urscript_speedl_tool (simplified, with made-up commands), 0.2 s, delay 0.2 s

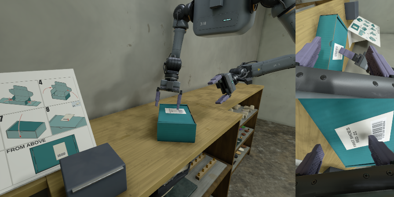R 93 238 697, -17 93 -31, 97 10 -22, 94. L 319 170 684, -77 33 -55, -42 -90 5, 94. Base. Camera 349, 0 28 96, 100 1 0

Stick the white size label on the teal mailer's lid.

right: speedl(in_tool([0.003, 0.000, 0.021, 0.00, 0.00, 0.00]), a=5)
right: rq_move(0)
left: speedl(in_tool([0.000, 0.000, 0.000, 0.00, 0.00, 0.00]), a=5)
left: rq_move(0)
set_base([0.000, 0.000, 0.00])
